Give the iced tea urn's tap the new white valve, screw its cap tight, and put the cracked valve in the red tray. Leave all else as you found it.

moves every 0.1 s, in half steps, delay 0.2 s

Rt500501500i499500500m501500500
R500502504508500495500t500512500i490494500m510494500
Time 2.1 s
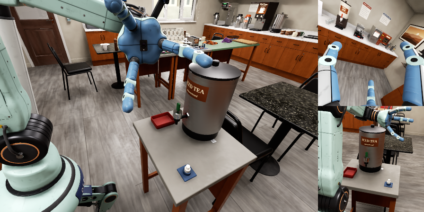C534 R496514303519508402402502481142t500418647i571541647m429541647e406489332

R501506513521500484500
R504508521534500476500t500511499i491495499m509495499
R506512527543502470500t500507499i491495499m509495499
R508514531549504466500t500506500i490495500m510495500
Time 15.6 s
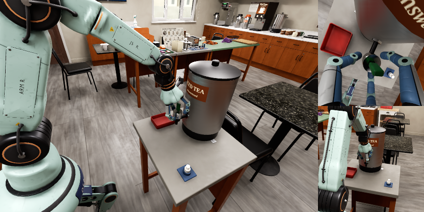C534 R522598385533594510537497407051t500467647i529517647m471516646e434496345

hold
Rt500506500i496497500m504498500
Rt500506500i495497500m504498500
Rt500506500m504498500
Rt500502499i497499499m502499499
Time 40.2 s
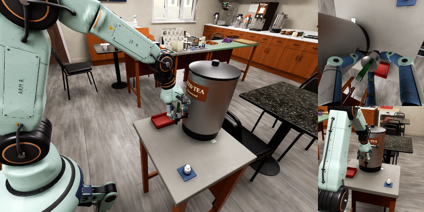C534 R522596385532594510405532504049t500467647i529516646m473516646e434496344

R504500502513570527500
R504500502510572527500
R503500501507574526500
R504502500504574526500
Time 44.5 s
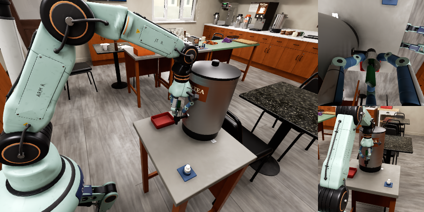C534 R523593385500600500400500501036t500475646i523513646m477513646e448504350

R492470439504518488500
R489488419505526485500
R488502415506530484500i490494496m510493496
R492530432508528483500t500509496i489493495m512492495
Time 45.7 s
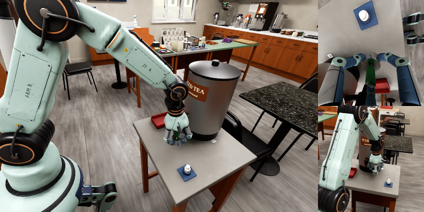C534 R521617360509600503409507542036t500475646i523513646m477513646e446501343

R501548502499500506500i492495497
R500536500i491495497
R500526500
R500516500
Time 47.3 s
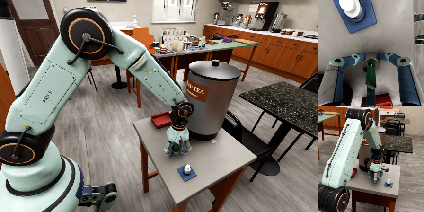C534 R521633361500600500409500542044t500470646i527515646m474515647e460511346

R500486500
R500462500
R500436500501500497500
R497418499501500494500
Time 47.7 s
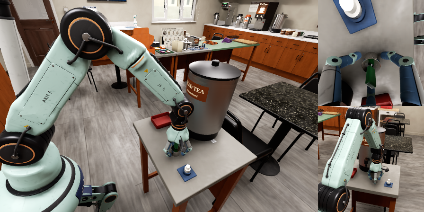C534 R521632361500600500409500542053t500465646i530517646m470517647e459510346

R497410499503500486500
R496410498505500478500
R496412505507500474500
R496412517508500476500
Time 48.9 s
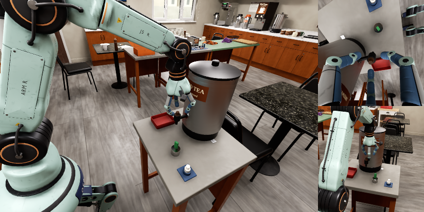C534 R522587379509600503410507542053t500465646i530517646m470517647e440498346

hold
hold
hold
R500510500t500511500i491494500m510495500
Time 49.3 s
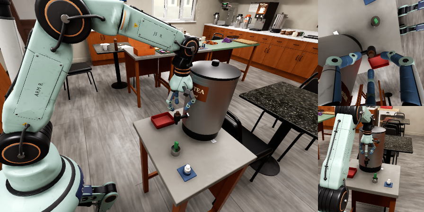C534 R523588385500600500409500542053t500465646i530517646m470517647e447503350

R500518500
R502520499t500503500i499499500m502499500
R502520499t500504499i494497499m506496498
R500520500t500502500i497499500m503498500
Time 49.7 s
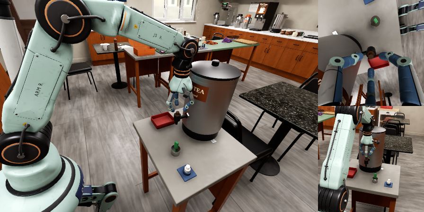C534 R522590385500600500409500542036t500475646i523513646m477513647e447503350

R500520500t500504499i495497499m506497499
R502520499t500507498i492495497m509495497
R502518499t500499500i501500500m500501500
R500512500t500502500i497498499m503498499
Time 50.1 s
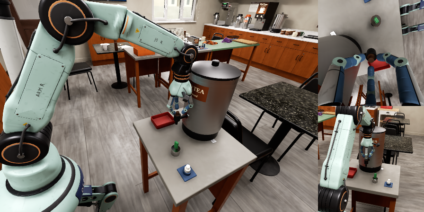C534 R523595385500600500409500542029t500477646i520511646m481511646e448504351

Rt500498502i503502502m496502502
R500500500t500499501
hold
Rt500505500i497499501m503498501
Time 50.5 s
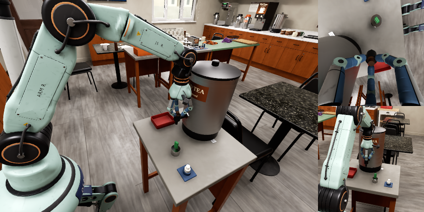C534 R523597385500600500409500542026t500478646i518510645m483510646e449504351

Rt500505500
Rt500505500i496498500m504498500
Rt500505500i495497500m505497500
Rt500505500i495497500m501499500
Rt500505500
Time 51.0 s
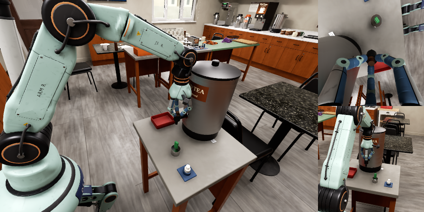C534 R523596385500600500409500542020t500482647i516509647m484509647e449504351

Rt500505500i500500499m501500499
Rt500505500
Rt500501500i497498499m503499499
Rt500503498i492495497m507496497
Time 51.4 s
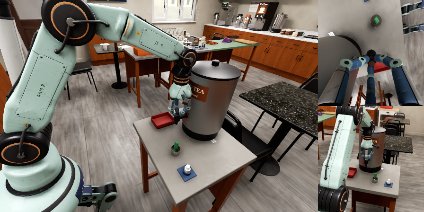C534 R523596385500600500409500542016t500487647i515509648m484509648e449504351

Rt500506496i488493494m512493494
Rt500508496i486492493m514492493
Rt500507496
hold
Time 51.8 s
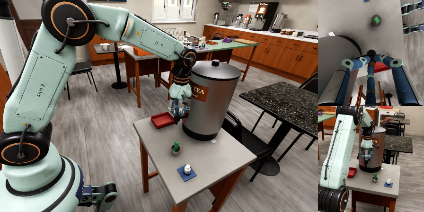C534 R523596385500600500409500542014t500490646i515508647m484509647e449504351

hold
hold
hold
hold
hold
hold
hold
hold
hold
hold
hold
hold
hold
hold
hold
hold
R500500500500500500500
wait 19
R502498499
R502488499
R501472502
R494454509501504497500
R487450520502508496500
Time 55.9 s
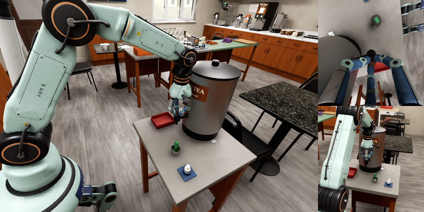C534 R523595385500600500409500542010t500490645i512507647m486507646e448504350

R471462544507518493500
R458480567511528488500
R451494576515532486500
R451504576517532486500
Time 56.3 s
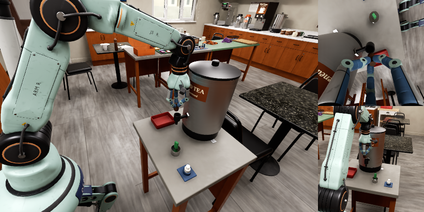C534 R519586392505600503414502551009t500491645i513506646m486506646e441500350

R458528565519532488500
R465552553520530487500
R470574545521530489500
R474584538521528492500
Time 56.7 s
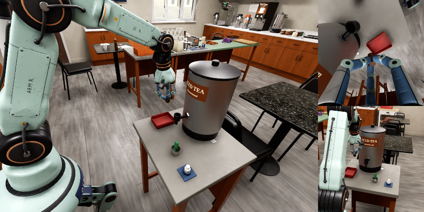C534 R510588405516598511427504568009t500491645i513506646m486506646e435497350

R485588524517524496500
R494580509510520501500
R500550500506512501500
R501518497
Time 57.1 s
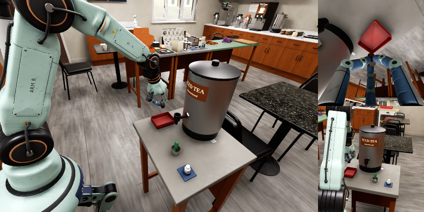C534 R505605414525595520443498582009t500491645i513506646m486506646e436498352

R499502498
Ri488496494
R500504500
R502528492
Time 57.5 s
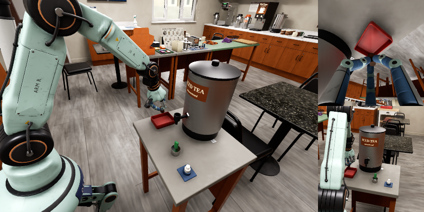C534 R505612414526594521448495585009t500491645i513506646m486506646e438500354

R501554483
R499560487
R498552494
R499538498
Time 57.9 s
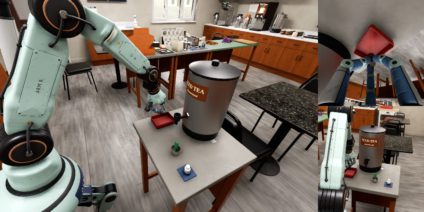C534 R505617412526594521448495585009t500491645i512506646m486506646e440501356

R500528500
R500514500
hold
R500500500
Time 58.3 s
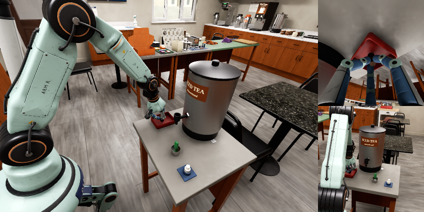C534 R505626411526594521447496585009t500491645i512506646m486506646e444504359

hold
Rt500504498i491497496m509496496
Rt500501500i497499499m503499499
Rt500499500i501501500m499501500
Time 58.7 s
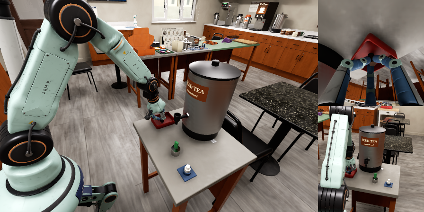C534 R505627411526594521448496585009t500491645i512506646m486506646e445504359

Rt500497500i503502500m497502500
Rt500495500i504503500m496502500
Rt500488501i508505500m492505500
Ri506504500m496504500
Rt500492501
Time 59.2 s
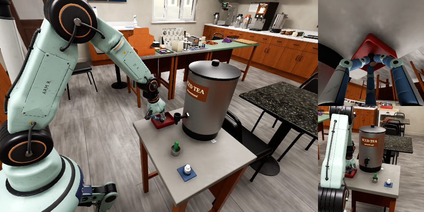C534 R505627411526594521448496585017t500487645i516508647m483508647e445504359

Ri501501500
hold
R499496498
R494472494
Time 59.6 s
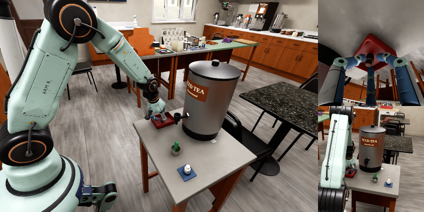C534 R505627411526594521448496585031t500477646i521512647m479512647e445504359

R488446484
R480438458496494498500
R478442429492490498500
R480456409489486498500
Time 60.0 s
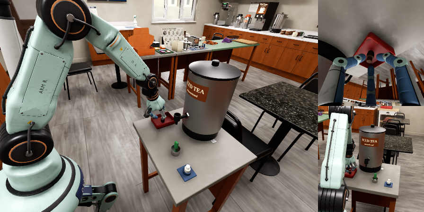C534 R503621410526594521448496585031t500477646i521512647m479512647e441501356

R484470401486484497500
R498480397485482495500
R513486394485480495500
R529492394482480495500
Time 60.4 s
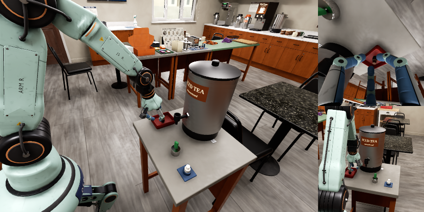C534 R499611391526595517439503579031t500477646i521512647m479512647e429494344

R541498398482480495500
R551504401485480498500
R557508404483480504500
R563514410482480509500
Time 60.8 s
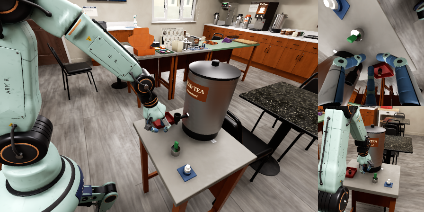C534 R506609367528595511427514567031t500477646i521512647m479512647e428493339

R568520414484478515500
R571526422486480523500
R571530429489482528500
R561528442492484524500
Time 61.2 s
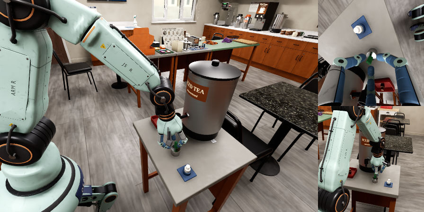C534 R518611350520598506417514554031t500477646i521512647m479512647e438496339

R545522455493488519500
R524512475495492510500
R509504492
hold
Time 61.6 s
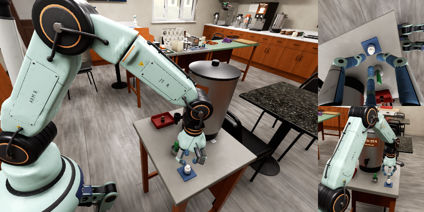C534 R530617338501600501410501543031t500477646i521512647m479512647e457507337

hold
R497514499
R494528499
R494532499
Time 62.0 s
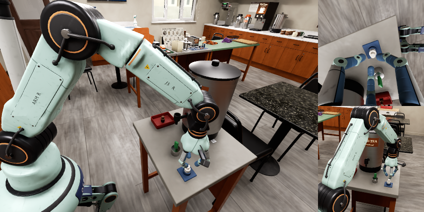C534 R531617336500600500409500542031t500477646i521512647m479512647e458508337

R496530500
R497524499
R500518500
R500510500
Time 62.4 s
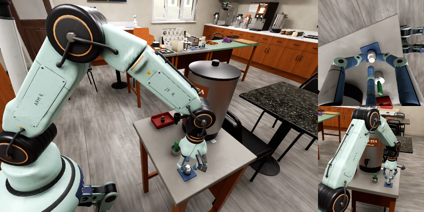C534 R530624336500600500409500542031t500477646i521512647m479512647e461510337

hold
hold
Rt500505500i495498500m505497500
hold
Rt500505500i495498500
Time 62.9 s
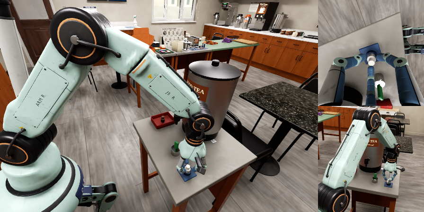C534 R530626336500600500409500542031t500477646i521512647m479512647e462511337

Rt500505500i495497500m505497500
Rt500505500i496497500m505497500
Rt500505500i495497500m505497500
Rt500505500i495497500m505497500
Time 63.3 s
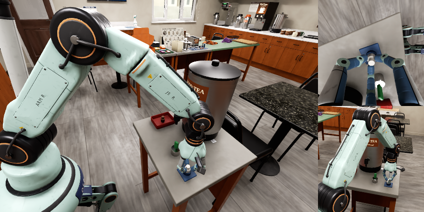C534 R530626336500600500409500542018t500484647i515509647m485508647e461511337

Rt500501500i498499499m502499499
Rt500503498i494497496m506497496
R500502500t500507496i490494494m510494494
R500498500t500509495i488493493m512493493
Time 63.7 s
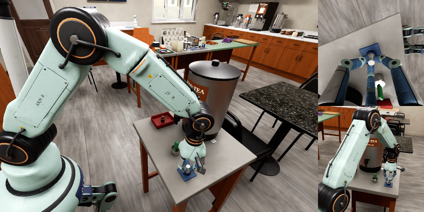C534 R530626336500600500409500542012t500487647i513507648m487507648e461511337

R500484500
R500466500i489494494
R497448507500500493500
R497432514501500483500
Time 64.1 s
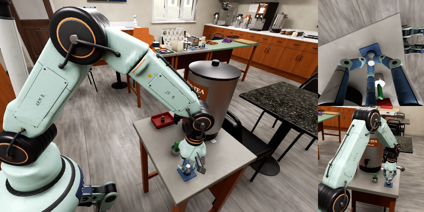C534 R530624336500600500409500542011t500487646i512507647m488506647e460509337

R492424524503500475500
R489422535504500469500
R487424554504500473500
R486422571505500482500
